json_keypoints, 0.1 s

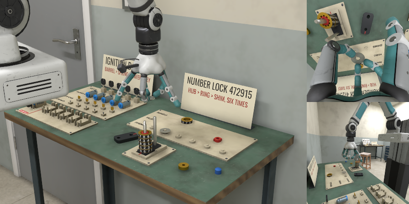R 542 106 130, 1 0 -100, 83 55 1, 30, tips 0 -23 133, 96 -31 141, 14 19 132, -13 18 132, -100 -32 140. Base. Camera -225 -894 593, 58 74 -35, 78 -62 -1
{"arm": {"points": [540.9, 105.0, 250.0, 521.0, 91.9, 129.8, 562.5, 119.3, 130.2], "thumb": [0.0, -22.9, 132.6], "index": [96.1, -30.9, 141.5], "middle": [13.5, 18.8, 132.5], "ring": [-13.4, 18.2, 132.1], "little": [-99.6, -32.3, 140.2]}, "base": [0.0, 0.0, 0.000]}

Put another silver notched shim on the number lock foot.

{"arm": {"points": [508.3, 71.4, 255.1, 492.5, 63.7, 135.1, 524.3, 78.2, 135.1], "thumb": [0.0, -20.0, 131.1], "index": [94.0, -30.1, 142.7], "middle": [12.2, 16.6, 131.2], "ring": [-12.0, 16.7, 131.2], "little": [-102.3, -33.0, 138.0]}}
